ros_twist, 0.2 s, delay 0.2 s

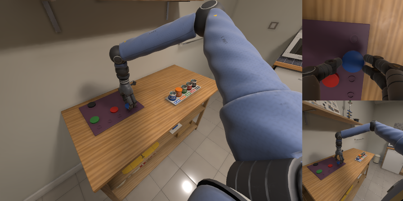R 771 -147 67, -2 -1 -100, -95 -30 2, 52, tips 0 -38 177, 15 36 178, -15 36 178. Base. Head -24 40. Camera 136 -40 626, 70 -31 -64, -41 -91 0

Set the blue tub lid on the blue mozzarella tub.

twist: {linear: {x: -0.017, y: -0.196, z: 0.049}, angular: {x: 0.00, y: 0.00, z: 0.00}}
gripper: {position: 0.037}
thumb: {thumb_x: 0.000, thumb_y: 0.000, thumb_z: 0.000}
index: {index_x: 0.000, index_y: 0.000, index_z: 0.000}
middle: {middle_x: 0.000, middle_y: 0.000, middle_z: 0.000}
cmd_vel: {linear: {x: 0.000, y: 0.000}, angular: {z: 0.00}}
head: {pan: 0.00, tilt: 0.00}
